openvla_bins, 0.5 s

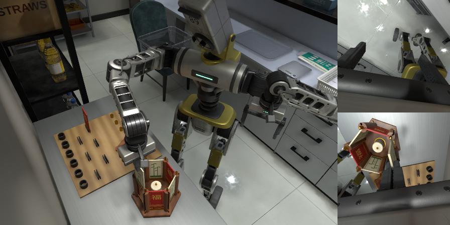R -104 187 849, -3 72 69, -83 37 -42, 2. L 331 61 902, -3 72 69, -88 -35 33, 110. Base. Camera 1010, 3 -72 -69

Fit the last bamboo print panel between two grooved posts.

127 169 167 128 128 128 13 128 128 128 128 128 128 255 128 128 128
